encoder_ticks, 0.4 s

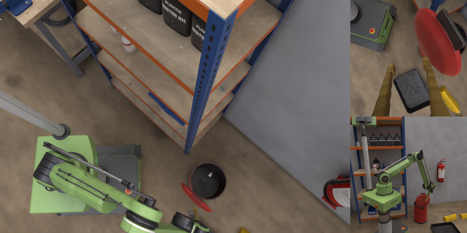R joints 26 64 159 12 106 -144, 639 -238 549, -17 29 -94, 87 49 -1, 78. Torso joints 186. Camera 575 -111 2213, 0 27 -96, 100 -3 -1
2344,2778,3861,2179,3249,408,78,186

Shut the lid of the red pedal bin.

2294,2774,3831,2194,3238,459,78,186
